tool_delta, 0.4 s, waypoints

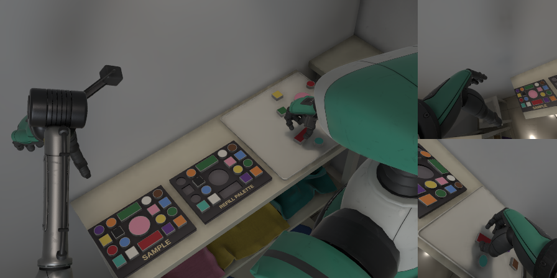R 181 1041 888, 0 100 0, -71 0 71, 21, tips 14 22 124, 15 72 125, 6 43 74, -10 40 66, -21 39 59. L -294 627 506, 0 100 0, 74 0 -67, 96, tips 15 12 123, 21 -106 124, 4 -106 125, -13 -107 122, -28 -104 102. Base. Camera 1096, -5 77 64, 100 7 0

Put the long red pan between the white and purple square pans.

R477497513500500499499t500501500i500500500m500500500r500500500l500500500 L500500500 B500500500
